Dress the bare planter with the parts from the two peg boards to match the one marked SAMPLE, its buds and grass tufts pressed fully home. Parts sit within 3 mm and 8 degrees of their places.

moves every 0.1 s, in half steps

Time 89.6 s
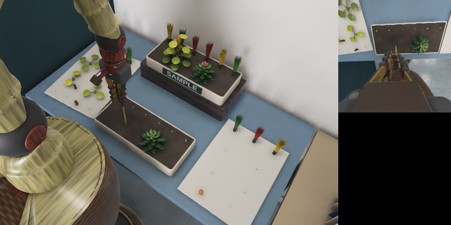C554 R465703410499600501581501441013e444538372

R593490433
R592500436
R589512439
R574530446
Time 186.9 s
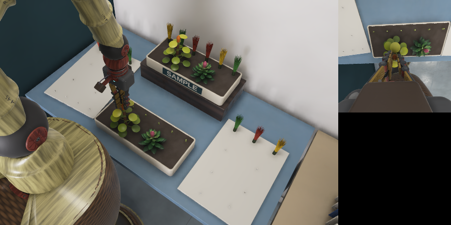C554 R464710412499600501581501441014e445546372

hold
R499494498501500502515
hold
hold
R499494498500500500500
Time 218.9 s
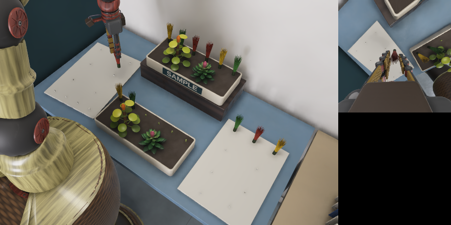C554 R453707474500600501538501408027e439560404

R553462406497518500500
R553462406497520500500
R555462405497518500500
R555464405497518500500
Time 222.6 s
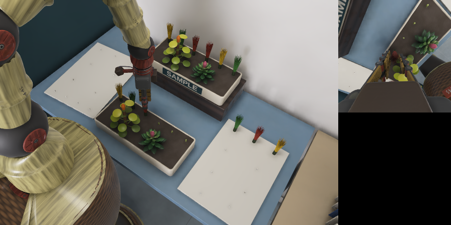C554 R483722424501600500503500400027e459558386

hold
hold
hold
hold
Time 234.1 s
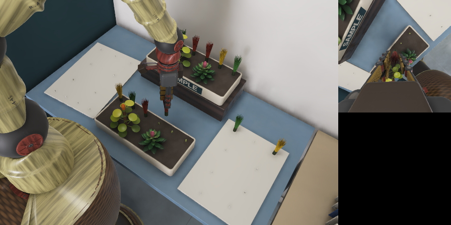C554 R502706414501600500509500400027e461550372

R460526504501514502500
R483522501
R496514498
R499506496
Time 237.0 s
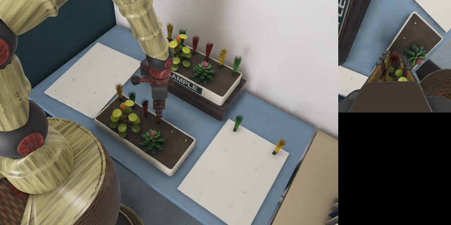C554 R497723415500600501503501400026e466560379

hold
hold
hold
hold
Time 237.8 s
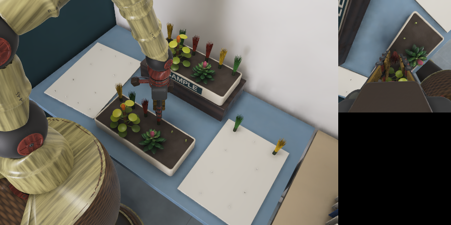C554 R497724415500600501503501400027e466561380

R496516495
hold
hold
hold
R497504497
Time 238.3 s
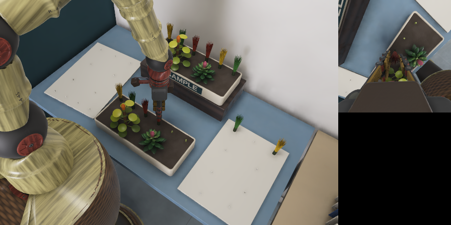C554 R497725415500600501503501400026e467561380

R499496498
R499494498
hold
R499494498
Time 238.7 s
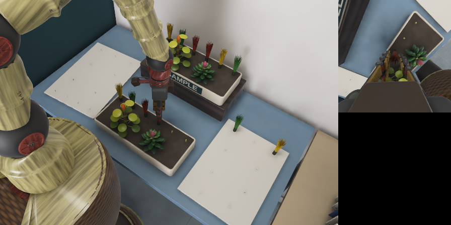C554 R497724415500600501503501400026e467561380

hold
hold
hold
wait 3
R499494498500500500519
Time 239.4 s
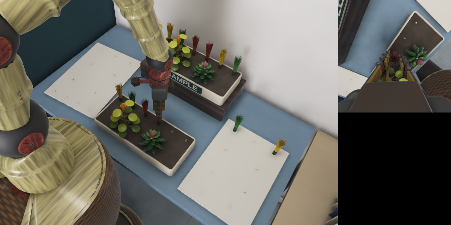C554 R497724415500600501503501400026e466561380

hold
hold
hold
hold
hold
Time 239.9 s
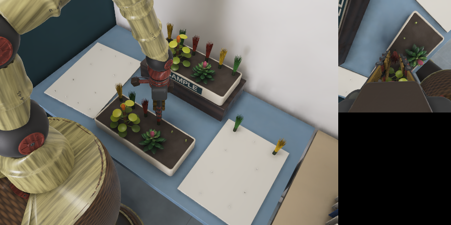C554 R497724415500600501503501400027e466561380

hold
R499498496
hold
hold
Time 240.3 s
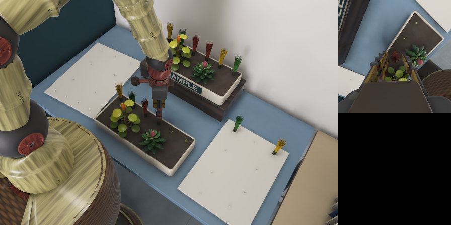C554 R497724415500600501503501400046e466561380

hold
hold
R499486498
R500470497
R509446495
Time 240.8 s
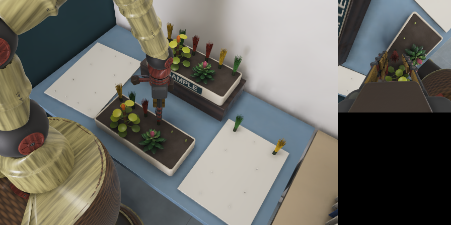C554 R497721415500600501503501400046e465559378

R522430492
R550430488500492500500
R575444481498482501500
R593464479498478501500
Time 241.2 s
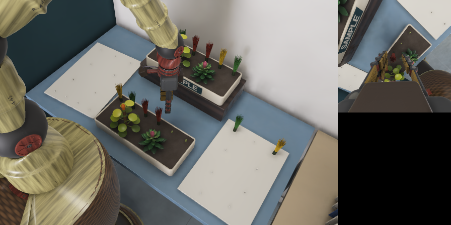C554 R507708413500600501509501400046e465552371

R601482476497478500500
R602498474499480498500
R602504474499482498500
R598510472499484498500
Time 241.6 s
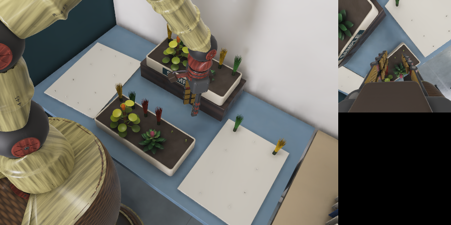C554 R529707408499600501525501403046e476555369

R600512474500482497500
R598516475500480497500
R598516475499480498500
R598516475499482498500
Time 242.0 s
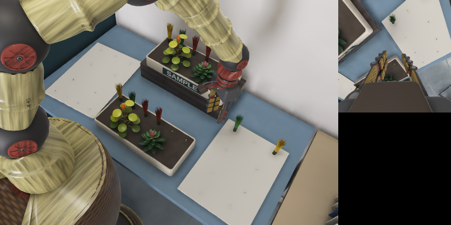C554 R551710403498600501538501408046e490564368

R599514477500482497500
R596514477499480496500
R596514477499480496500
R596514477500484497500
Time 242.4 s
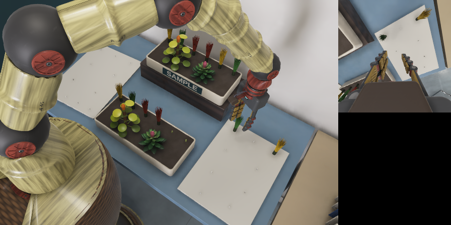C554 R573714398499600500551501414046e502574366

R598514478500486497500
R596516477500486497500
R595518478500486497500
R595518478500486497500
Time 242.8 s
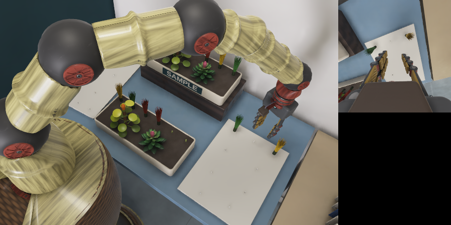C554 R595719394499600501560501420046e515588364

R591518479499484496500
R573520482499480496500
R552518489500480497500
R528514493500488497500
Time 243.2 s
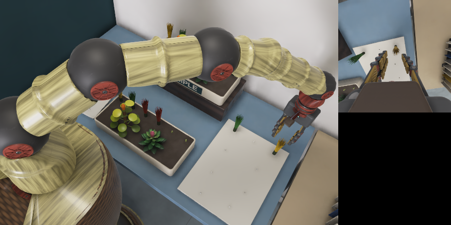C554 R612724390499600500571501429046e523604362

R509508498
R497502500500498497500
hold
hold
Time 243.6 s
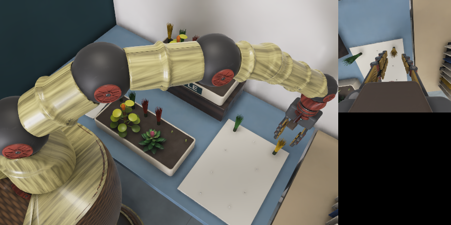C554 R613726390500600500573500431046e524606362

hold
hold
hold
R494494502
hold
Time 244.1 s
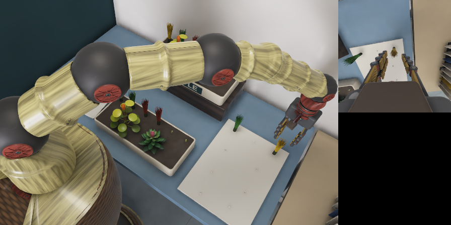C554 R613725390500600500573500431046e524606362

hold
hold
R494508502
R494520505
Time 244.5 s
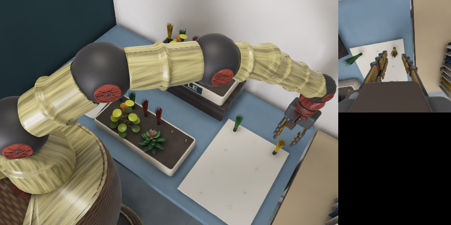C554 R613727390500600500573500431046e524606363

R494536505
R497540503
R497534500
R496518498
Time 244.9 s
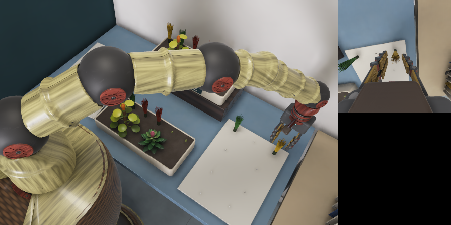C554 R613736391500600500573500431046e525613363

R496504498
Re501530504
hold
R497496500500500500460
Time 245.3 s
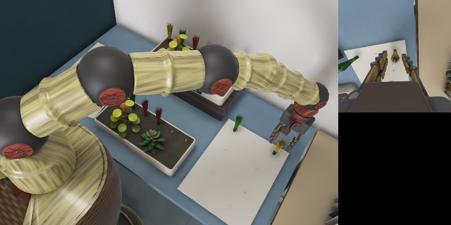C554 R613736391500600500572500431046e525614363

R497496500500500500460
R497496500500500500460
hold
R494496499
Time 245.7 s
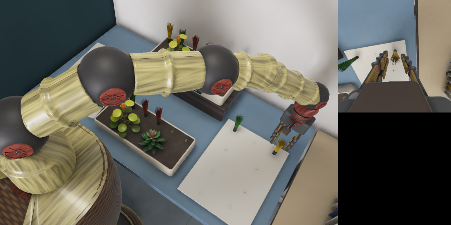C554 R613736391500600500572500431038e525614363

R494496499500500500460
hold
hold
hold
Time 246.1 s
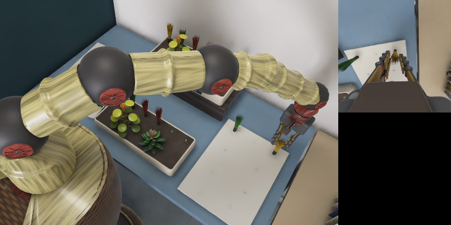C554 R613736391499600500572501431027e525614363

hold
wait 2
R497484500
R494470499
R481452502499506498500
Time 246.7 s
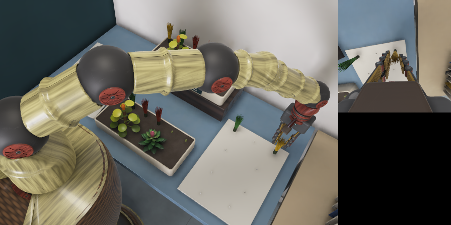C554 R613734391500600500572500431027e525612363

R461442503500512500500
R432440508500518500500
R409450511500524500500
R399462514498524501500
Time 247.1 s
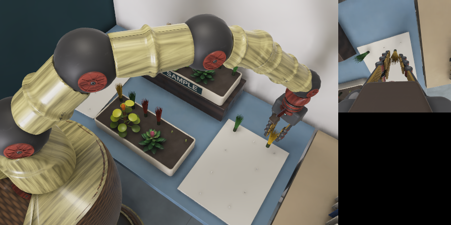C554 R600723393501600500563499422027e516593364

R394468515500520503500
R394476515500518503500
R394480515500518503500
R392482515500520503500
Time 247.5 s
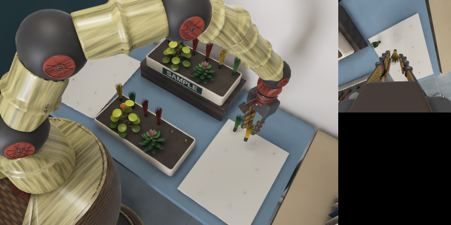C554 R577718396501600500550499414027e504577366

R392480515501522502500
R392480515501522502500
R392480515500522503500
R392482515500520503500
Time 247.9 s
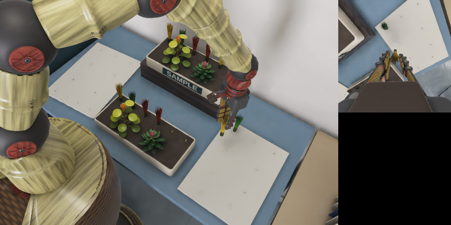C554 R554714399501600500535500406027e491566367

R393484514500518503500
R393484514500516503500
R393484517501516502500
R393486517501518502500
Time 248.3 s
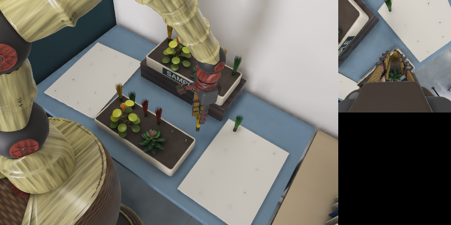C554 R531711402501600500523500403027e478557368

R396488514500520503500
R412492512500524503500
R433498510501524502500
R461506506501516502500
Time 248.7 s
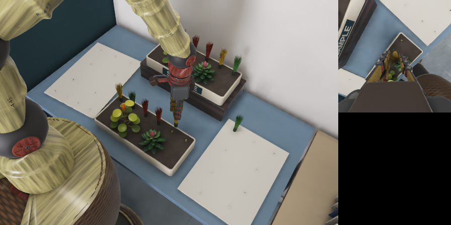C554 R512710404501600500506500400027e468553369

R486510501501508502500
hold
hold
hold
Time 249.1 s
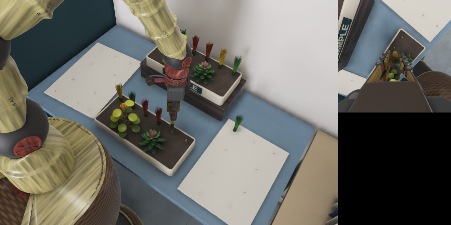C554 R510712405500600500503500400027e468553369

hold
hold
hold
hold
R500498497
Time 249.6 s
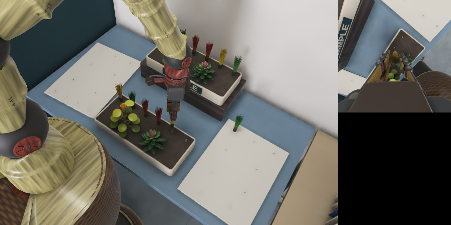C554 R510712405500600500503500400027e468553369

hold
hold
hold
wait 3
R500510500
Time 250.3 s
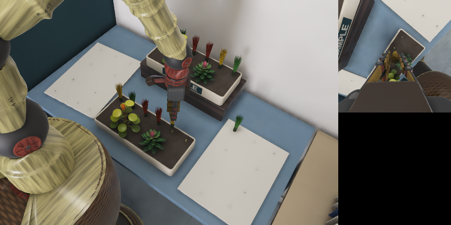C554 R510712405500600500503500400027e468553369

R500524500501500502500
R501534502503500500500
R503536503
R500530500503500500500
